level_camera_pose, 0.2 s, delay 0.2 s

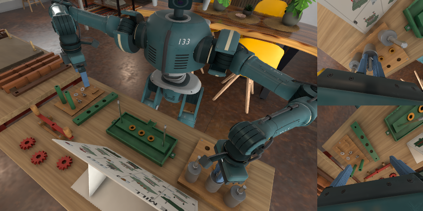R -303 448 593, 0 100 0, 57 0 -83, 110. L 215 534 221, 0 100 -1, -5 0 100, 16. Base. Camera 1475, 3 72 70, 100 -5 0
R424612398500600500557500417110 L554633305500600499495500600016 B500500500

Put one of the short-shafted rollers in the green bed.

R424612399500600500556500417110 L554622307500600499495501600000
